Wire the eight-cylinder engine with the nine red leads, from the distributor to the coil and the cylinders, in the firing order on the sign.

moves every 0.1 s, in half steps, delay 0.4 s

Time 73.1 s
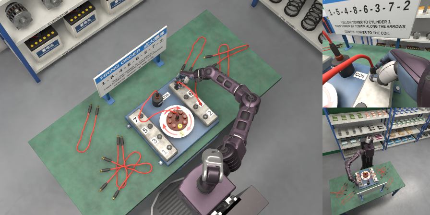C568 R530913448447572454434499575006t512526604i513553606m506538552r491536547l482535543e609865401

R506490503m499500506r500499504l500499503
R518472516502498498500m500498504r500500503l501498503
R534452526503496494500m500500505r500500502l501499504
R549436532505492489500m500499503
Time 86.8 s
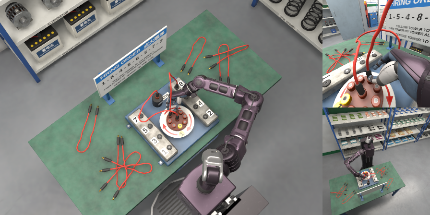C568 R522899412478572434405500532010t513523605i513556606m506537561r491534555l482533549e611859401

R549402445
R545410444
R538430453
R526450466
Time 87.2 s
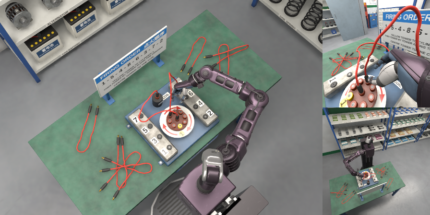C568 R529882413478572434405500532015t513520605i513558606m506537562r491534555l482533550e618853398

R512472482
hold
R498498498
hold
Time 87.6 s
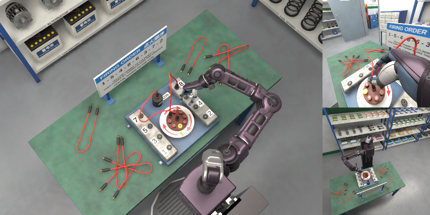C568 R538866403478572434405500532015t513520605i513558606m506537562r491534555l482533550e626847392

hold
B500498500
B502491500
B503481500
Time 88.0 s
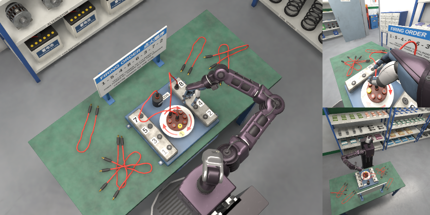C568 R539864402478572434405500531015t513520605i513558606m506537562r491534555l482533550e627847391

B505471500
B506462500
B508454500
B509449500
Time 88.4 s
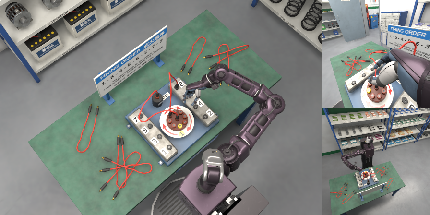C568 R541864404478572434405500531015t513520605i513558606m506537562r491534555l482533550e629847394

B509444499
B510441499
B510439500
B510440500
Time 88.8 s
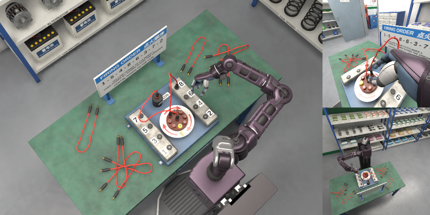C568 R553864419478572434405500531015t513520605i513558606m506537562r491534555l482533550e640847408

B510441500
B509445499
B508450500
B507457500
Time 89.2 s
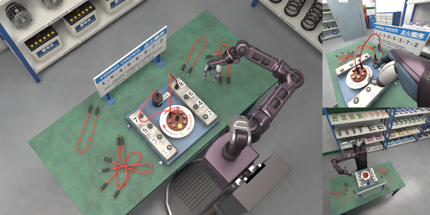C568 R568864438478572434405500532015t513520605i513558606m506537562r491534555l482533550e656847427

B506465500
B505475499
B503483500
hold
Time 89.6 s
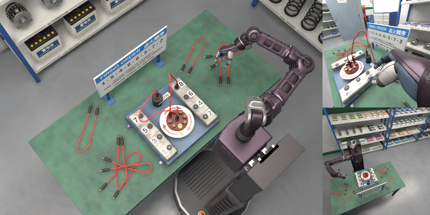C568 R582864455478572434405500532015t513520605i513558606m506537562r491534555l482533550e669847444

hold
hold
hold
hold
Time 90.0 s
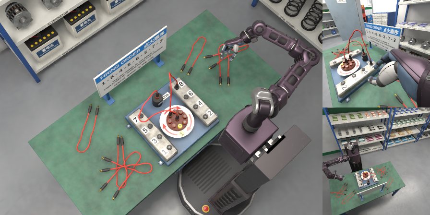C568 R587864461478572434405500532015t513520605i513558606m506537562r491534555l482533550e674847450

hold
hold
hold
E502500
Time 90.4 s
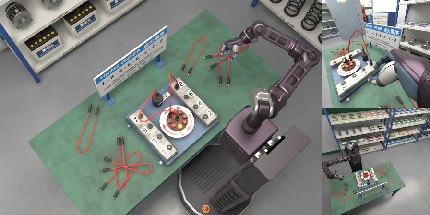C568 R586864461478572434405500532015t513520605i513558606m506537562r491534555l482533550e674847450

E517503
E545508
E580514
E612520
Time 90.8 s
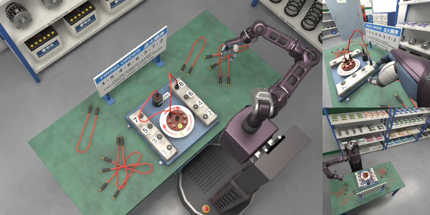C568 R587864461478572434405500532015t513520605i513558606m506537562r491534555l482533550e674847450

E632524
E637525
E626523
E600518
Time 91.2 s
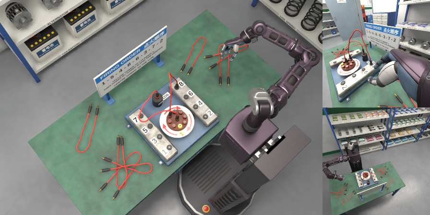C568 R587864461478572434405500532015t513520605i513558606m506537562r491534555l482533550e674847450

E564512
hold
hold
hold
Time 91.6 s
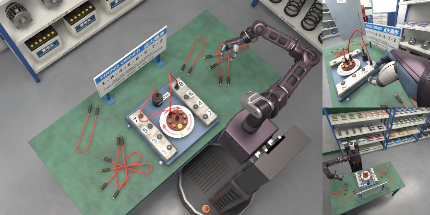C568 R587864461478572434405500532015t513520605i513558606m506537562r491534555l482533550e674847450

hold
hold
hold
R478500517501502499500
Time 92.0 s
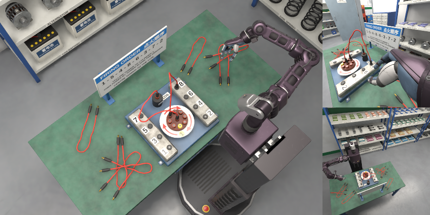C568 R587864461478572434405500532015t513520605i513558606m506537562r491534555l482533550e674847450

R454502536503506500500
R423508562504510499500
R406520576506512497500
R399546580506512497500
R407576574506510497500
R420602564504508499500
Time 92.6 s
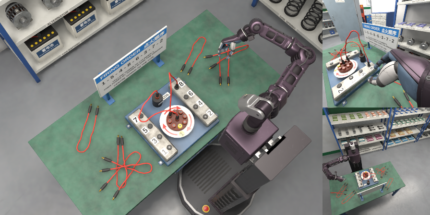C568 R579864467476573436406500535015t513520605i513558606m506537562r491534555l482533550e668849455

R431616556504506499500e429542521
R440624550503506500500
R444628546
R447632543503504500500
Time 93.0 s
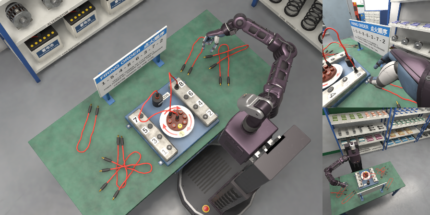C568 R562877482474575439408500540015t513520605i513558606m506537562r491534555l482533550e650857464

R449632540
R456624527
R465614516504502499500
R477594500
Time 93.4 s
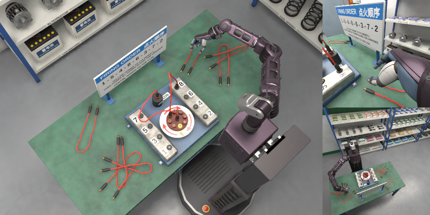C568 R551900491472575440409500542015t513520605i513558606m506537562r491534555l482533550e635867466

R487572490
R496540487501502499500
R499516493
hold
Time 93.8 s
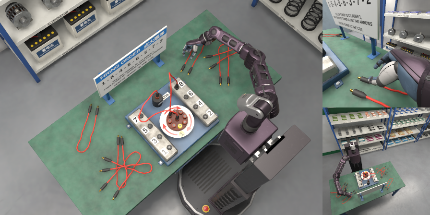C568 R543922495472576441410500543015t513520605i513558606m506537562r491534555l482533550e621877464

hold
R494506486
R488516475499498501500e501506499
R487524470
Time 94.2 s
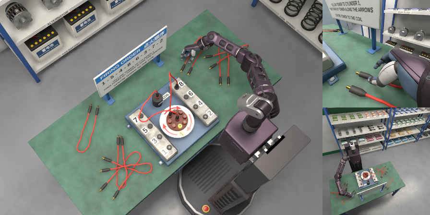C568 R543928494472576442410500544015t513520605i513558606m506537562r491534555l482533550e620880463

R488526475499498501500t500503499i500497499
R493528482t500502500
R496524490i500498500
R500514497
hold
